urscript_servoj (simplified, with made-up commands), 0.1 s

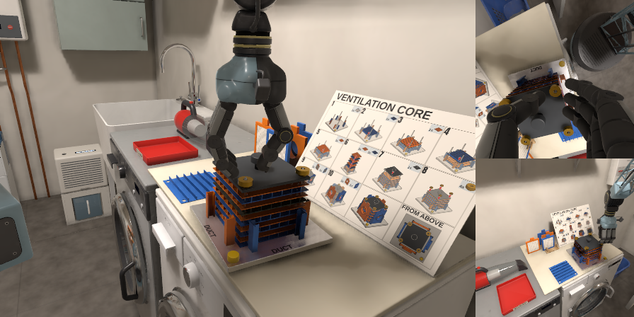R joints -29 22 -62 127 28 45 172, 496 -200 203, 0 0 -100, -72 70 0, 34, tips 0 -30 176, 30 27 178, 0 27 178, -30 27 178. Torso joints 530. Base. Camera 92 -519 402, 71 60 -36, 65 -76 3
servoj([-0.5027, 0.3812, -1.0844, 2.2209, 0.4838, 0.7940, 3.0086])
rq_move(199)
set_thumb([0.000, -0.030, 0.176])
set_index([0.030, 0.027, 0.178])
set_middle([0.000, 0.027, 0.178])
set_ring([-0.030, 0.027, 0.178])
set_torso([0.530])
set_base([0.000, 0.000, 0.0000])

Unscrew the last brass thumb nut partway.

servoj([-0.5239, 0.4344, -1.1257, 2.2275, 0.5658, 0.8000, 2.9445])
set_middle([0.000, 0.028, 0.178])
set_base([0.000, 0.000, 0.0003])
